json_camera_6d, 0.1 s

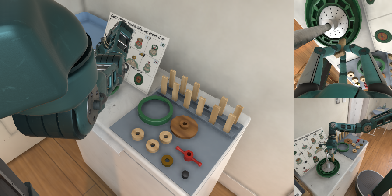R -184 -121 1037, -8 68 73, 97 21 -8, 9, tips 0 -15 152, 10 6 151, -11 7 152. Base. Camera 789, 1 -71 -71
{"arm": {"position": [-0.184, -0.121, 1.037], "rotation": [0.208, -0.706, 0.677, 0.975, 0.207, -0.083], "gripper": 0.009, "thumb": [0.000, -0.015, 0.152], "index": [0.010, 0.006, 0.151], "middle": [-0.011, 0.007, 0.152]}, "base": [0.000, 0.000, 0.000]}

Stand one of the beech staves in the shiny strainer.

{"arm": {"position": [-0.184, -0.118, 1.041], "rotation": [0.208, -0.707, 0.676, 0.975, 0.207, -0.083], "gripper": 0.000, "thumb": [0.000, -0.008, 0.149], "index": [0.005, 0.004, 0.149], "middle": [-0.003, 0.001, 0.147]}, "base": [0.000, 0.000, 0.000]}
